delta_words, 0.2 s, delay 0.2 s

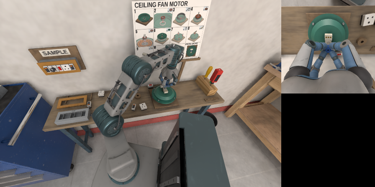R 187 546 591, -1 100 8, -82 -5 57, 15, tips 0 -17 156, 17 0 157, 0 18 157, -17 0 157. Base. Head -78 48. Camera 702, 0 74 67, 100 0 0

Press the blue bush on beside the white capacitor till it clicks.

R left 1 down 7 close 15t500515492i472501481m501472482r527501482 B500500500 E500500
